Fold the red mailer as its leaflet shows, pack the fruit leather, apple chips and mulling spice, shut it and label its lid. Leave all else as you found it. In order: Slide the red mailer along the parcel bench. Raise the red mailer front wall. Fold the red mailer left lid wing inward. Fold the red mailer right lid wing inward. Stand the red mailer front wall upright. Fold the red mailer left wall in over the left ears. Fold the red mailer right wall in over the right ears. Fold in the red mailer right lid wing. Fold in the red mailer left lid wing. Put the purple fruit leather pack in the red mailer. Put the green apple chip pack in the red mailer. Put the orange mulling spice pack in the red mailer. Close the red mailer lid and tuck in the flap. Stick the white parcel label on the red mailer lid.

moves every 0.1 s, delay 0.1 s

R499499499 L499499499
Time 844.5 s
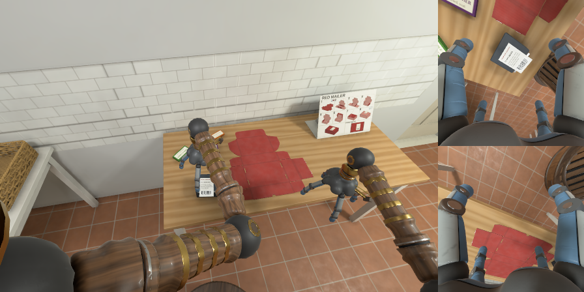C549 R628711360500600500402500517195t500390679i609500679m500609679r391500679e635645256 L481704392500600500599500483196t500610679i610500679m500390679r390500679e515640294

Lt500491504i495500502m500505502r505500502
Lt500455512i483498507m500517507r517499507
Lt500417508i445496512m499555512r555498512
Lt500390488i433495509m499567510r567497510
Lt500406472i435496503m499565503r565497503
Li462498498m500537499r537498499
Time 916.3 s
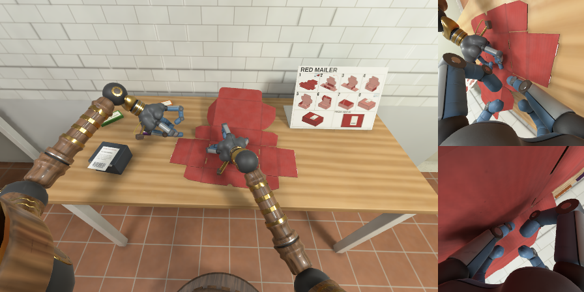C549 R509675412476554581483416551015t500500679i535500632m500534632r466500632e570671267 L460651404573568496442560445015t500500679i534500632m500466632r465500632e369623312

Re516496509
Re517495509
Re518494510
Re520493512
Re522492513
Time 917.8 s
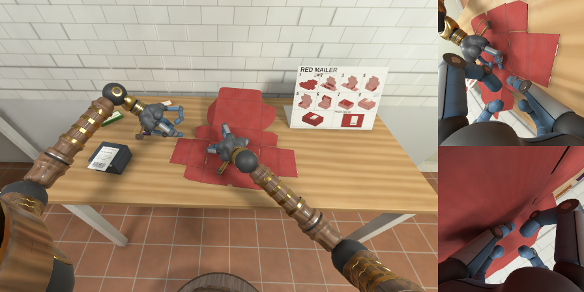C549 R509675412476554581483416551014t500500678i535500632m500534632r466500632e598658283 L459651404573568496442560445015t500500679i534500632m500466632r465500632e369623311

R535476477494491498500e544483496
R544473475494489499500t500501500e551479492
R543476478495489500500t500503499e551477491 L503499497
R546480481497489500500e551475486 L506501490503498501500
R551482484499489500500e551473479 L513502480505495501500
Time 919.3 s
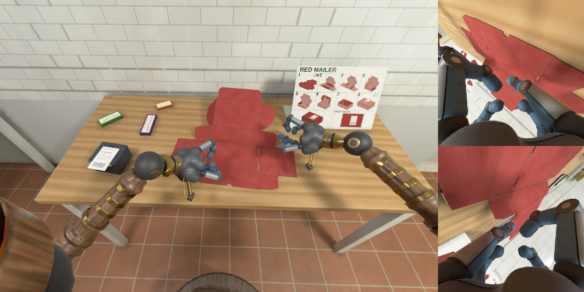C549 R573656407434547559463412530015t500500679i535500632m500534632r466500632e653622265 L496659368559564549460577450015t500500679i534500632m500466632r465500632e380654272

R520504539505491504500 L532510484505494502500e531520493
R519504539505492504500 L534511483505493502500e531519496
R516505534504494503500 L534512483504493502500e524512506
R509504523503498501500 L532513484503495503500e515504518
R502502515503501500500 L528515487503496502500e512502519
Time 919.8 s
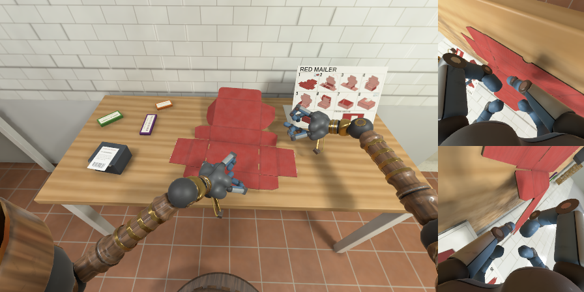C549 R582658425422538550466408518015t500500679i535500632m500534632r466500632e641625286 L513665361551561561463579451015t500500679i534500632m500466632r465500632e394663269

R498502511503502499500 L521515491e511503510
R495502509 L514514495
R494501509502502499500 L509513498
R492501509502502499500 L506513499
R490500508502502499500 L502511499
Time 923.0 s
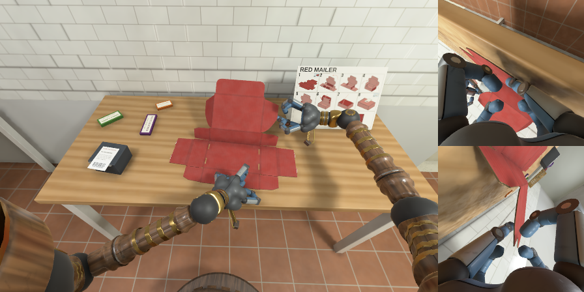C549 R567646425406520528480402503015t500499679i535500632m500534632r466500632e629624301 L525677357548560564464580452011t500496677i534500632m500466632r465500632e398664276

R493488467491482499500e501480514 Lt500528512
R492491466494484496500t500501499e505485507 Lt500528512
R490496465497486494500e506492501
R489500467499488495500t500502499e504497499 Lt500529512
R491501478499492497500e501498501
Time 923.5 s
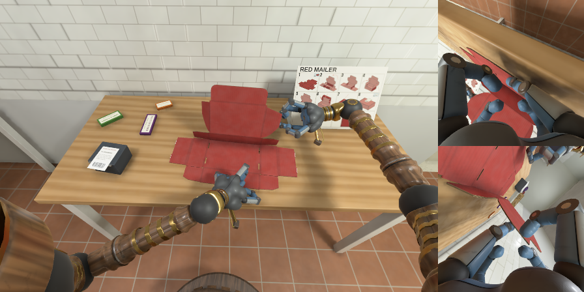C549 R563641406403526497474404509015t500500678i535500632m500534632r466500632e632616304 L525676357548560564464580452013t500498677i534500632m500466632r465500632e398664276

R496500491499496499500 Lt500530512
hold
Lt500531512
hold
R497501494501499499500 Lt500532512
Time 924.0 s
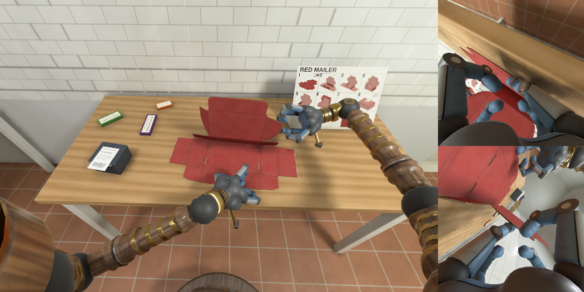C549 R561641401405528490471405508014t500501678i535500632m500534632r466500632e633616304 L525676357548560564464580452013t500498677i534500632m500466632r465500632e398664276

R495504486501497498500
R492507478502495497500
R489510474503493495500t500500501e506503492 Lt500529512
R488512474505492493500
R489514476507492492500t500499501
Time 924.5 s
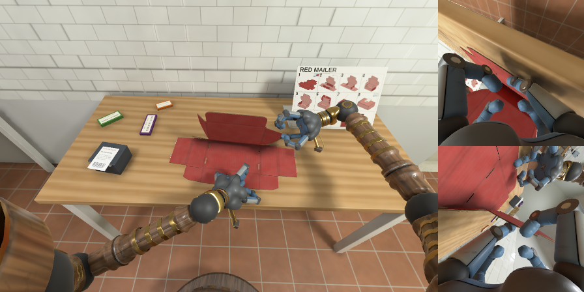C549 R557645392407533484466406502013t500501678i535500632m500534632r466500632e635618300 L525676357548560564464580452014t500499677i534500632m500466632r465500632e398664276

R491514478508494492500t500498501 Lt500532512
R493513481509497492500t500498501
R495512484508498493500e509501487
R496510488507498494500t500497501 Lt500531512
R498506494t500497501 Lt500529512
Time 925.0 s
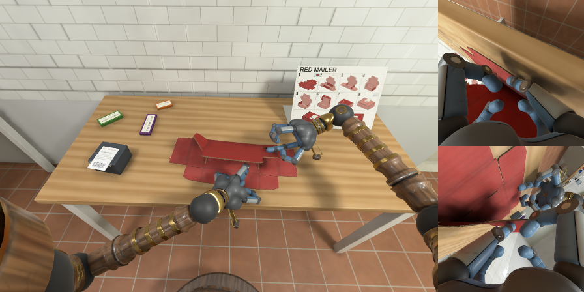C549 R554652382414548482454412486014t500501678i535500632m500534632r466500632e640620292 L525676357548560564464580452014t500499678i534500632m500466632r465500632e398664276

R499502498501500499500
hold
Lt500532512
Lm499500501
L496503498
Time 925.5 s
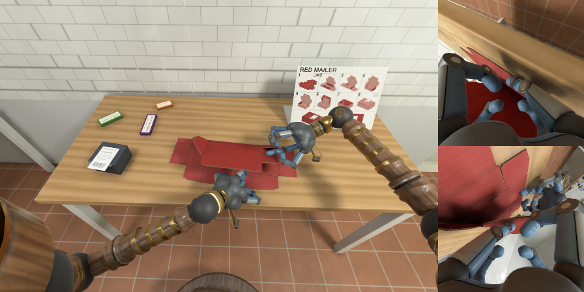C549 R553654380416552484451415482015t500500678i535500632m500534632r466500632e641621291 L525676357548560564464580452013t500498678i534500632m500466632r465500632e398664276

Rt500497502 L492497495t500530512
L483498492500500500500t500529511
L474501490501501500500t500523509e463480502
L467504491501502500500e451469509
L463506493500503500500t500519507e449465506
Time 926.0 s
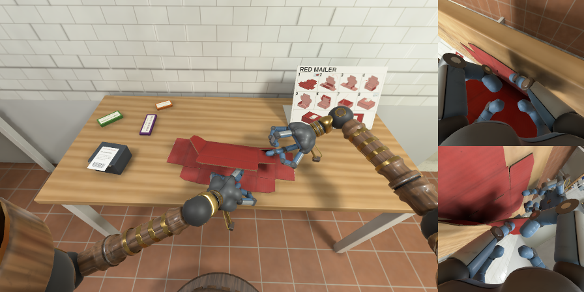C549 R553654379416552484451415482017t500498680i535500632m500534632r466500632e640621291 L519673354549559564464581453023t500508682i534500632m500466632r465500632e389659276

L460506496499503501500t500518506e452465497
Rt500501500 L458506499499503501500t500520507
Rt500502499 L456506503500504501500t500516506
L454506506499504502500t500514506
L454505508499504502500t500514505
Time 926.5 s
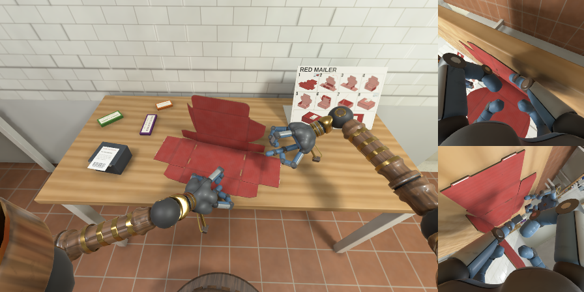C549 R553655380416552484451415482016t500498680i535500632m500534632r466500632e641621291 L499674352554558562462582457022t500507682i534500632m500466632r465500632e364640275

L455503511499505502500t500513505
L455500514498505503500
L456494517497504504500t500515506
R500502497501501498500 L457487519496504504500t500512505e475434518
R499505494501503495500 L459480520496504505500t500508504e480438514
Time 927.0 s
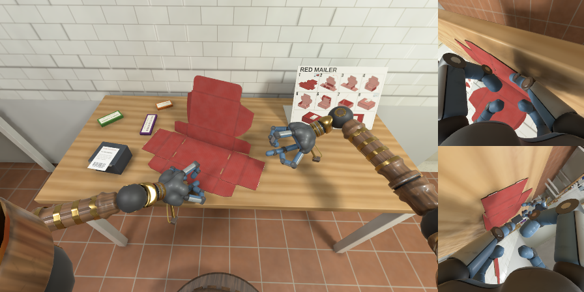C549 R553654380416552484451415482015t500500679i535500632m500534632r466500632e641621291 L476673358556562555455579458025t500510683i534500632m499466632r465500632e344609277

R499508492501506492500 L466475518496504506500t500499500e486439518
R499510491501508491500 L476472515496505505500t500488496e492434526
R499511492501508492500 L489469515496507504500t500483493e499432534
R499511493500507493500 L502467517497508504500t500486494e507437540
R500509495499506494500e502499497 L512467521498510504500t500492496e514445543
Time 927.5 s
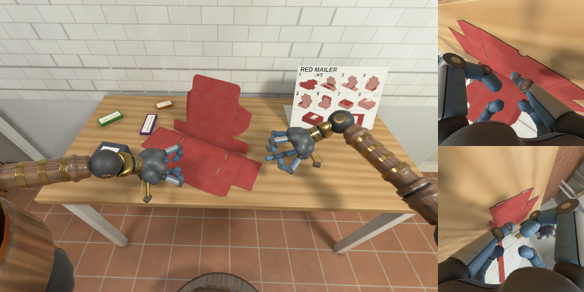C549 R553659376423563494438423487015t500500679i535500632m500534632r466500632e646620284 L461659368555571544444571456023t500508683i534500632m499466632r465500632e338573288

R500507497499505495500e503497497 L517467525498512503500t500497498e519452543
R500505497500503497500 L520469527498512502500e526450545
L524474529499512502500e527469543
L530482529499513503500e526497542
R500500499 L540494526499513503500e529512547
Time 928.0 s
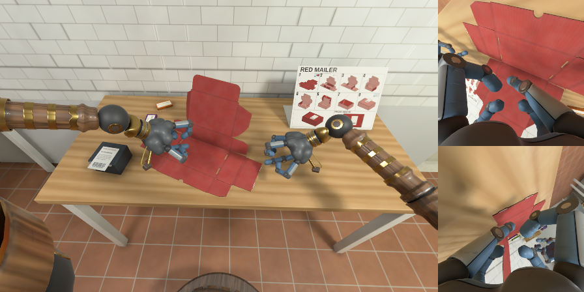C549 R553663375427569498432427492015t500500679i535500632m500534632r466500632e647620281 L470643382558576529432565468015t500500679i534500632m499466632r466500632e348547310

L550506522499513503500e538517554
L561515519499512503500e549519559
L564519515499511504500e555520557
L556520510500508503500e551518546
L541519507500505502500e540516532
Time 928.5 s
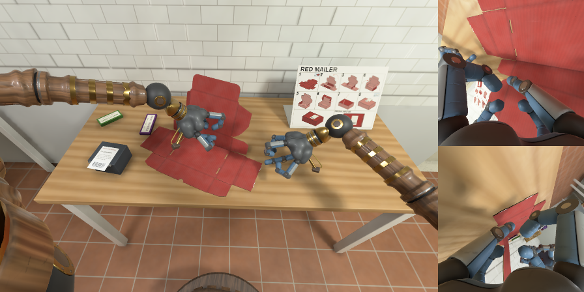C549 R553664375427569498432427492015t500500679i535500632m500534632r466500632e647620281 L499647393559580512421560484015t500500679i534500632m499466632r465500632e371555339

L523517504e524514518
L511515502e512514509
R499498499 L505514501e508513506
L502512501e506510504
L501507500e503507502
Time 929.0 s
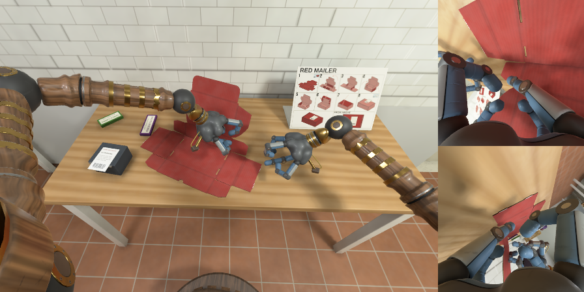C549 R552665374427569498432427492015t500500679i535500632m500534632r466500632e647620280 L512656396558581509420558487015t500500679i534500632m499466632r465500632e383563348

Le502502502
hold
hold
hold
hold
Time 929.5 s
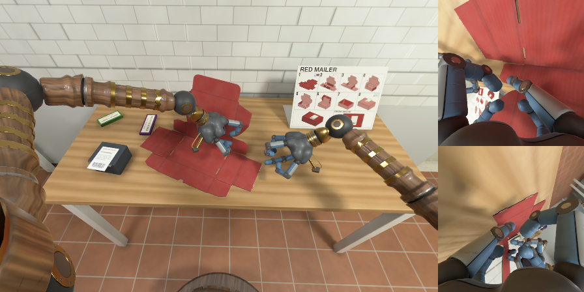C549 R552663374427569498432427492015t500500679i535500632m500534632r466500632e647620281 L513658396558581509420558487015t500500679i534500632m499466632r465500632e384563349

L499499500
hold
L499499499
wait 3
L500499499500501500500e499514499
Le495527496
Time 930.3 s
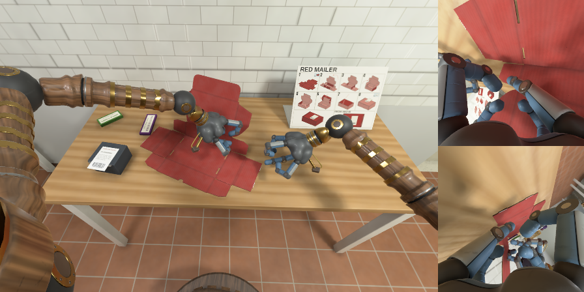C549 R552664374427569498432427492015t500500679i535500632m500534632r466500632e647620281 L512658397558581509420558487015t500500679i534500632m499466632r465500632e383563349

Le495532495
Le495532494
Le496533493
Le497535492
Le499535492
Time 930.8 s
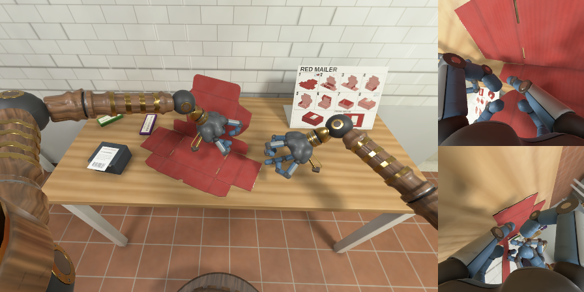C549 R552663374427569498432427492015t500500679i535500632m500534632r466500632e647620281 L513658396558581509420558488015t500500679i534500632m499466632r465500632e380578345

Le501534492
Le503534492
Le504533492
Le505532492
Le507532491
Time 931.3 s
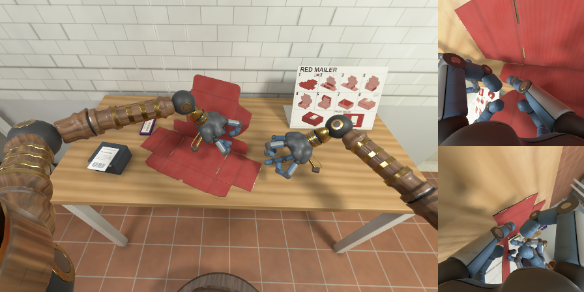C549 R552664375427569498432427492015t500500679i535500632m500534632r466500632e647620281 L512658397558581509420558488015t500500679i534500632m499466632r465500632e380596340

Le509532491
Le510531491
Le511531491
Le513530491
Le514529491
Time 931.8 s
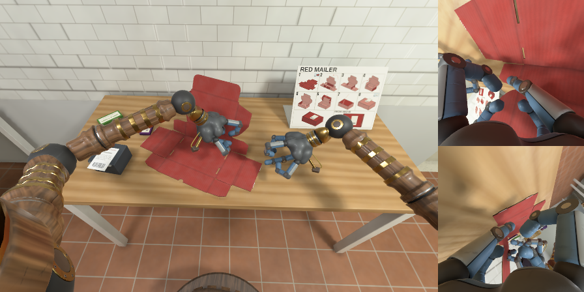C549 R552664375427569498432427492015t500500679i535500632m500534632r466500632e647620281 L512658397558581509420558488015t500500679i534500632m499466632r465500632e384614335

Le515528491
Le516527490
L501499499e517526490
Le518525491
L500500499e515518494
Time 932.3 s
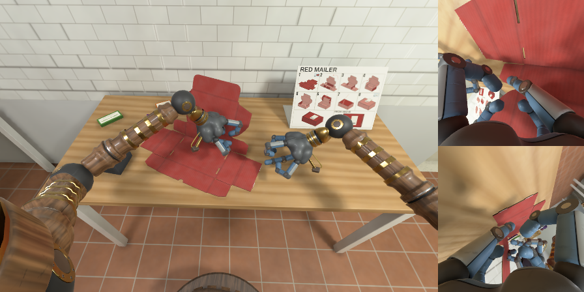C549 R552664375427569498432427492015t500500679i535500632m500534632r466500632e647620281 L512658397558581509420559488015t500500679i534500632m499466632r465500632e392629329

hold
hold
R499499498499503499500 L499499498
R495496495496513498500e509493491 L494496493
R491493491494524497500e516489483 L489494488
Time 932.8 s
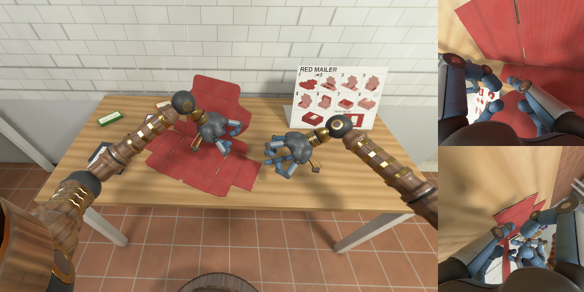C549 R552664374428569499431428494015t500500679i535500632m500534632r466500632e647620280 L512658396558581509420558488015t500500679i534500632m499466632r465500632e395634327

R488492489493528496500 L485494486
R486493490492528497500 L484496488
R484494492491527497500e497509493 L482497492
R482497493490526497500e483529497 L475500495496499501500
R479498494489526497500e469544501 L468502498493498503500
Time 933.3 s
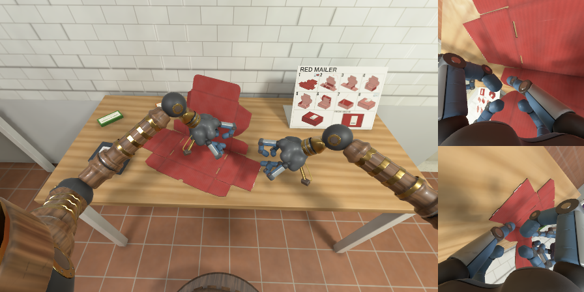C549 R547661371436574521433433534015t500500679i535500632m500534632r466500632e653618273 L506656391558581509420558488015t500500679i534500632m499466632r465500632e390636321

R472499495487529497500e455552510 L459504502489498505500
R465501496484531497500e443551520 L450505505485497507500
R459506497482531498500e444535531 L448507508483496508500
R456508498482530498500 L452509509483496508500
R462510499485525498500 L463511507486497507500
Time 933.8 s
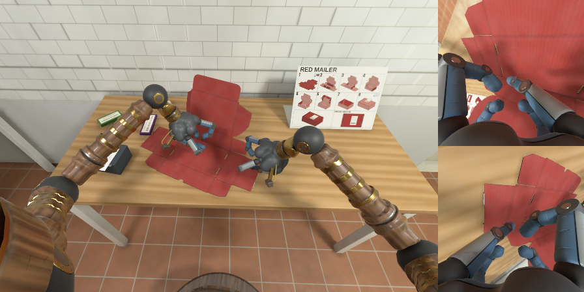C549 R531662369456585530467454582015t500500679i535500632m500534632r466500632e629642280 L481659392550587493416546471015t500500679i534500632m499466632r466500632e382629321

R472512499490517499500 L475511505490498506500
R484513499495509500500 L488515502495499504500
R493516500 L498520499
R497517500 L502523498e504507497
R500517500 L502522499e503506498
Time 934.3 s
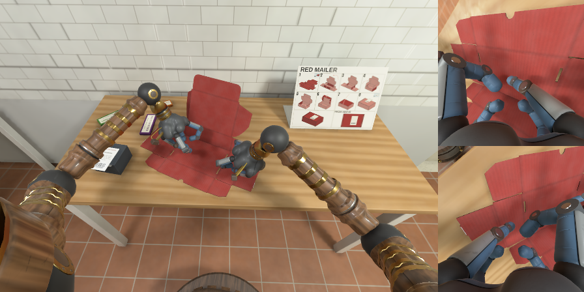C549 R518669369466590526491470595015t500500679i535500632m500534632r466500632e616645289 L469668394543588481414534462015t500500679i534500632m499466632r465500632e382627322

R500514499 L501517499500499500500e503505498
R500511499 L501512499
R501508499 L500508499
R501509501 L501508500
R501508502 L502507501t500506504
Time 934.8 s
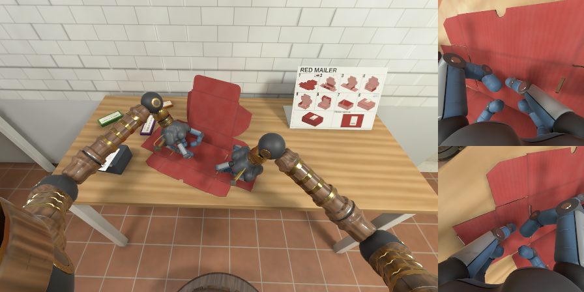C549 R517675370465590526491469595011t500504677i535500632m500534632r466500632e615648287 L469675394544588481414534461010t500496676i534500632m499466632r465500632e383630321

L503506501
Rt500492505 Lt500510506
Rt500490505
Rt500490506
R503505502t500485508 L505505499t500513508
R507505503499499500500 L507505499500499501500t500515508
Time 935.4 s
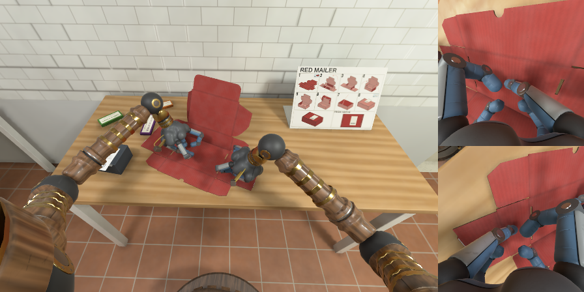C549 R517676370465590526491469595007t500508674i535500632m500534632r466500632e615649287 L469676395544588481414534461007t500492674i534500632m499466632r465500632e383630322

R514505505499497500500t500486507e509495500 L513505498500497501500t500516509
R520505507499496500500t500485508e513493499 L518505496499495501500t500519510
R527505508499494499500t500482509 L523505494499494500500t500518510
R531505509499493499500 L526506493500494500500t500517509
R535505511499493500500t500481510 L529506493500493501500t500519509
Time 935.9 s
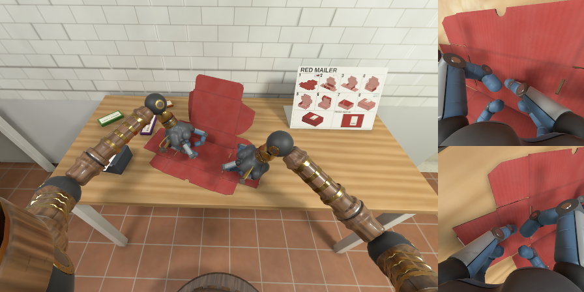C549 R524676372463590524484469594008t500507675i535500632m500534632r466500632e620646285 L475676394545588485417534455008t500493675i534500632m499466632r465500632e385632321

R538505513499492499500 L533506493499491501500t500520510
R539506514499491499500t500480510 L535506492499491500500t500521510
R540507514499491499500t500479510e518484502 L535507492499491500500t500523511e514509502
R539507515499491499500t500478510 L536507492499491500500t500524511
R538506515499491499500t500479510 L535507492499491501500
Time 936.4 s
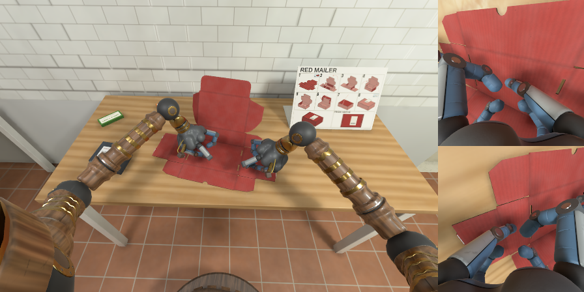C549 R543675379459590518469468590010t500504676i535500632m500534632r466500632e629640284 L490675392547588493426535442009t500494676i534500632m499466632r465500632e390637321

R534507514499492499500t500479510 L533507493499492501500t500525511
R531507512499493499500t500478511 L530508493499493500500t500526511
R527507511499494498500t500477511 L527508493499494500500t500526511
R522508509499495498500 L523508494499495500500t500524511
R516508506 L517508496499497500500t500525512
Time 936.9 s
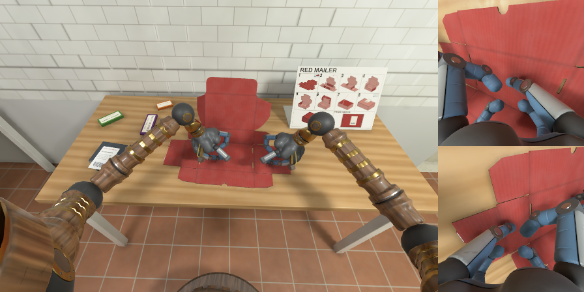C549 R558675385457589511456468584013t500502677i535500632m500534632r466500632e635633287 L504675390547588500436534432012t500498676i534500632m499466632r465500632e398640323

R512508504500499499500t500477511 L512509497499498500500t500526512
Rt500476511 L509509497t500526512
R505509502499500498500 Lt500526511
hold
R504509501t500475511 Lt500526511
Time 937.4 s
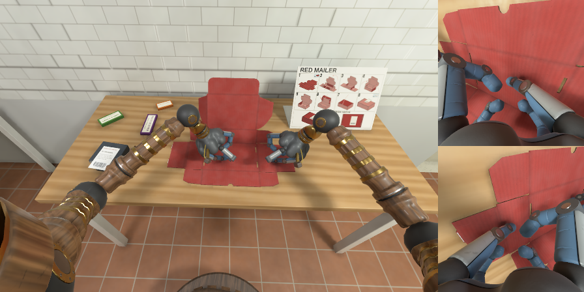C549 R562675387456589510453468582012t500503677i535500632m500534632r466500632e636631287 L508675390548588502439535429013t500498677i534500632m499466632r465500632e400641323

R504508501t500474511 L505508497t500523511
R504500501 L505500497t500525512e501496505
R504491501 L505491497t500523511
R502482499t500475509e506488506 L503484496t500523509
R501476497t500484505 L501481495500499500500t500518506
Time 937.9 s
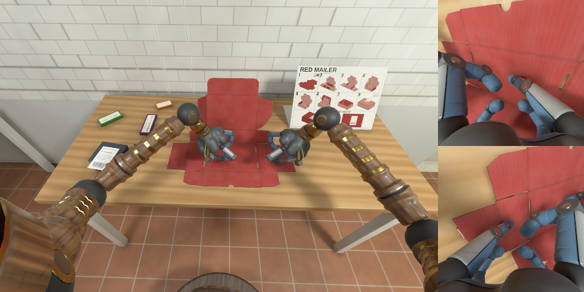C549 R563673387457590509453469582023t500492683i535500632m500534632r466500632e636630287 L509673389548588501438534429022t500507682i534500632m499466632r465500632e399640323

R504473501504497503500t500503499 L503486484508495499500t500504501
R507476506507494507500t500515495 L507494471517490498500t500487496
R511482509509493509500t500517494 L511498466520488497500t500483494m501500500
R512488511510492510500t500516493 L512500467521488496500t500484493e503534448
R512493512510492510500 L512502469520489497500t500489495
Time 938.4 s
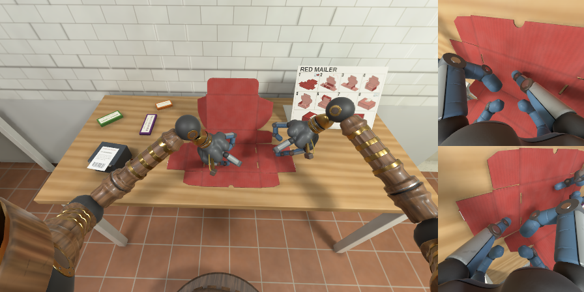C549 R565661388451586512450461577028t500487685i535500632m500534632r466500632e639627286 L511667381548585520446547430030t500515686i534500632m499466632r465500632e397649310

R511493512510492510500t500506497 L511501470519489497500t500493497
R513492515512492511500 L512501471518489497500e502516463
R517490519514490513500 L514501471516490498500e496505482
R520490524515489514500 L515503472514491498500e500504488
R519489527513491512500 L515507480509495499500e507506490
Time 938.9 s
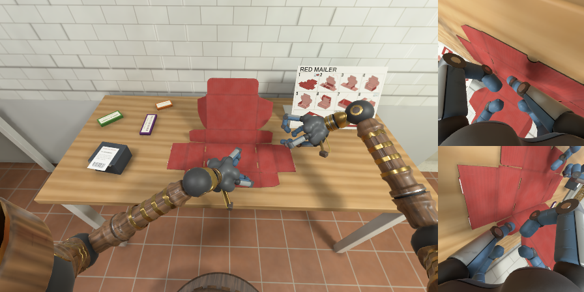C549 R573655398430568520450433555015t500500679i535500632m500534632r466500632e637631284 L518667365544566561466575444015t500500679i534500632m500466632r465500632e397660288

R516488529510495509500 L514511488
R509486534506500504500 L511515493
R500486537502503501500e494478530 L507517495500500500500
R491486539501504499500e491477532 L502515497
R486488540501505499500e487479532 L499511498
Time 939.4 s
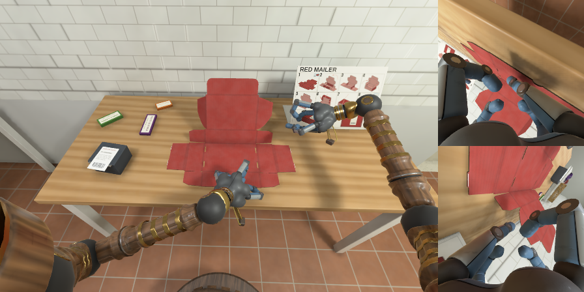C549 R579648416419554523457419540015t500500679i535500632m500534632r466500632e633624296 L525674358541560569469580449014t500500679i534500632m500466632r466500632e400663285

R483491534500506499500 L499508499
R484493525502505500500 L499507500t500505502
R488499513509499508500
R493505504516493516500 Lt500508504
R494509501519490519500 L500503500t500507503
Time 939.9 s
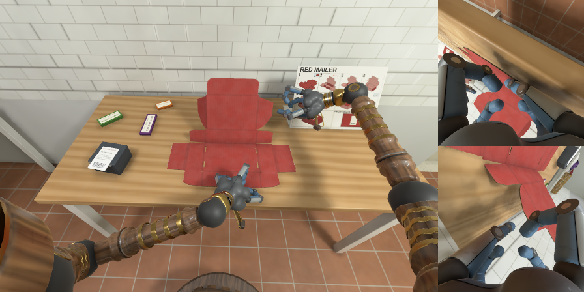C549 R573644432418549529462415537015t500500679i535500632m500534632r466500632e627619308 L526677358541560569469580449008t500493675i534500632m500466632r466500632e400662284

R493508500518490518500 Lt500509504
R493505499513493513500 Lt500510505
R496501499506497505500 Lt500512507
Lt500513508
R500498499500500500500 Lt500514508
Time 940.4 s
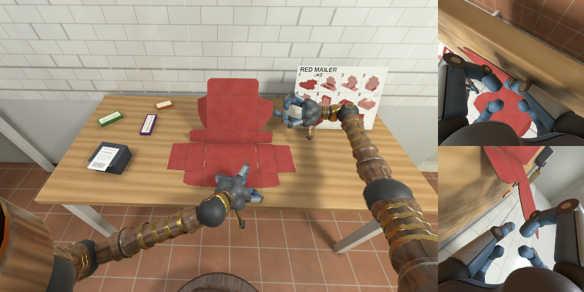C549 R569646433405518525483402508015t500500679i535500632m500534632r466500632e616623313 L526677358541560568469580448007t500492673i534500632m500466632r465500632e400662284

R500499499 Lt500514508
Lt500516508
R494500500500500500500 Lt500517509
R484500501500499502500 Lt500518509
R479500500500498503500 Lt500518509
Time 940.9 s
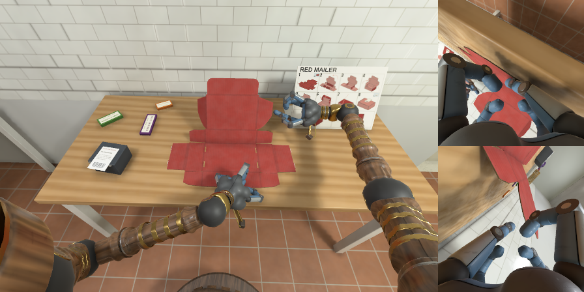C549 R569646433405518525484402508015t500500679i535500632m500534632r466500632e615623313 L525677358541560568469580449009t500495675i534500632m500466632r466500632e400662285

R479500498501498504500 Lt500520509
R485497489499495504500
R491493477496490503500e500494504 Lt500521510
R496491466496487500500 Lt500520510
R497493458496486497500 Lt500521510
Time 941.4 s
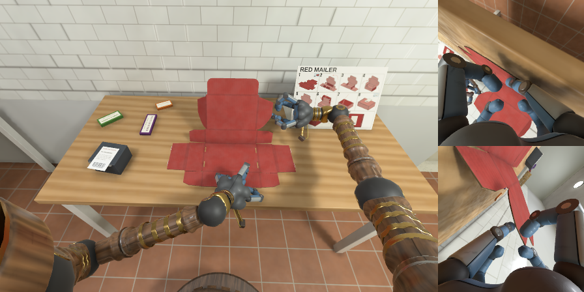C549 R560646430402512518489401509015t500500679i535500632m500534632r466500632e612624315 L526676358541560568469580448011t500496676i534500632m500466632r466500632e400662285

R495499457497486495500 Lt500522510
R493506462500485495500 Lt500521509
R493509472501487496500 Lt500522509
R494508483500490497500e499491507 Lt500523510
R497503494499495497500e499489510 Lt500524510
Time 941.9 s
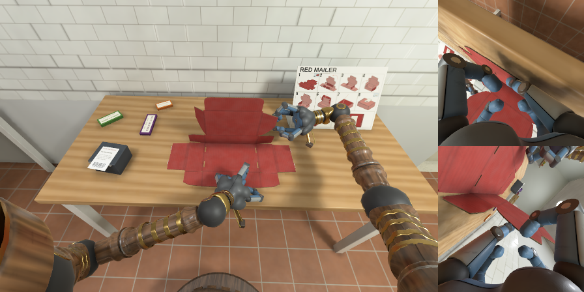C549 R557646408402520492480402509015t500500679i535500632m500534632r466500632e615627310 L526676358541560569469580449012t500497677i534500632m500466632r466500632e400662285

R501497503498499498500e499489509
R504492511497504499500e500491509 Lt500524510
R506489519496508499500 Lt500523510
R506490526497509500500 Lt500525511
R504495531499510502500 Lt500525511
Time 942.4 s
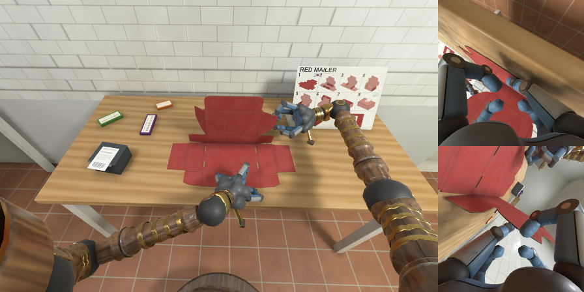C549 R558645411403522492477404514015t500500679i535500632m500534632r466500632e616623313 L526676358541560568469580449013t500498677i534500632m500466632r466500632e400662285

R502500532501511502500 Lt500523510
R501503530503512500500 Lt500525510
R501504525505512498500 Lt500526511
R501505519505511497500
R501503511503508498500 Lt500526511
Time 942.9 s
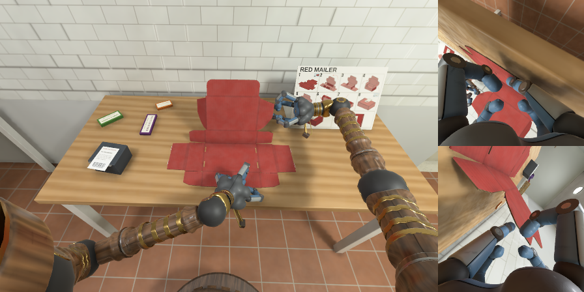C549 R560644427403520510481403516015t500500679i535500632m500534632r466500632e612619317 L526676358541560569469580449013t500498678i534500632m500466632r466500632e400662285

R500501504 Lt500526511
R500500500 Lt500527511
R500499499501501500500
hold
Lt500528511
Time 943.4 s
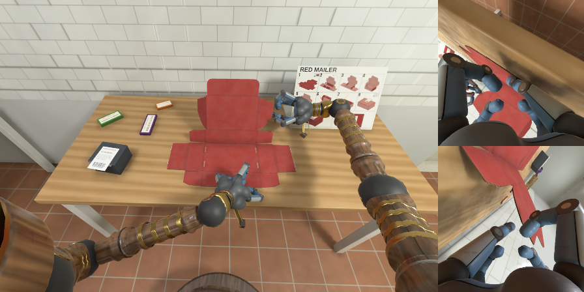C549 R560646432404522519480403514015t500500679i535500632m500534632r466500632e613622315 L526676358542560569469580449013t500499678i534500632m500466632r466500632e400662285

R499496494501495500500
R499490486502489500500e497480515
R497486475501487499500e505487506 Lt500529511
R496485463498488496500
R495488458497489495500
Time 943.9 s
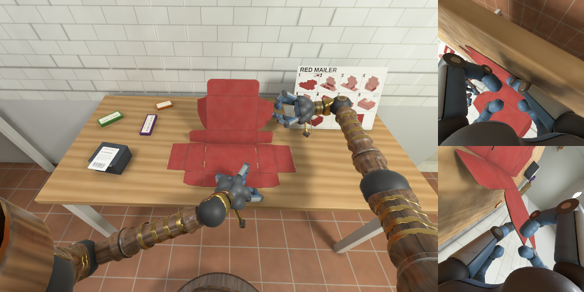C549 R560642426403522508478403509015t500500679i535500632m500534632r466500632e614619317 L526676358542559569469580449013t500499678i534500632m500466632r466500632e400662284

R494493460498489495500 Lt500529511
R492499464499487495500
R491503467499486496500e502496501 Lt500528511
R491506470501485495500e500494504 Lt500527511
R492508471504483493500e498494506 Lt500526511
